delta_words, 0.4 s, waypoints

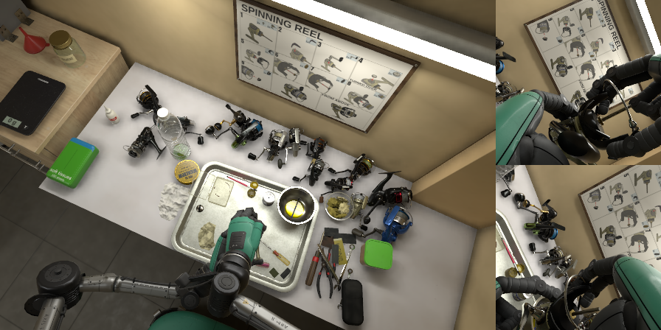R 12 782 129, 37 91 17, -5 -17 98, 54, tips 15 11 124, 24 88 125, 6 72 124, -10 43 56, -22 42 51. L 20 826 114, 94 -32 13, 15 4 -99, 83, tips 15 2 125, 24 -94 125, 6 -98 125, -10 -42 56, -22 -42 51. Base. Camera 1039, 0 93 36, 100 0 0

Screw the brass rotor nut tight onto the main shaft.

R up 1 tipaway 0 open 9t500495500i499506500m500511500r500499502l501499501 L right 0 tipaway 0 close 15t503456496i499523500m500523499r500501501l500500500
